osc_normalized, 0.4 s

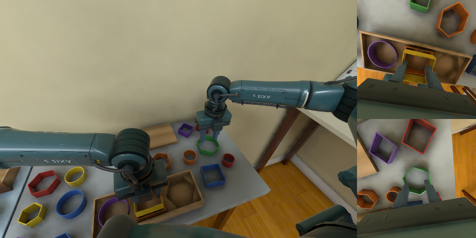R 447 -262 59, 1 2 -100, -7 -100 -2, 40. L 305 -4 69, 3 0 -100, -1 -100 0, 47. Base. Camera 109 -27 502, 71 -24 -66, -32 -95 0

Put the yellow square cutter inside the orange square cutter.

[0.001, -0.003, -0.002, 0.000, 0.000, 0.000, 0.26, 0.001, 0.000, -0.012, 0.000, 0.000, 0.000, 0.07, 0.000, 0.000, 0.000]
